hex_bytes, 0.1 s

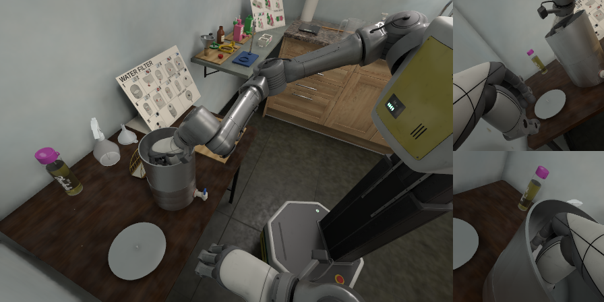R -146 544 390, -1 99 -11, -97 2 26, 19, tips 14 26 135, 17 76 136, 7 47 78, -11 44 71. L 29 488 115, -34 93 16, 84 38 -40, 28, tips 15 -28 134, 25 -73 135, 7 -73 135, -11 -74 131. Base. Camera 710, 6 73 68, 100 -9 0

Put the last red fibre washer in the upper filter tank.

7FB8026C3800800800D06800800800800800800800800800800800800800800800800800800B8B800800800800800800800800800800800800800800800
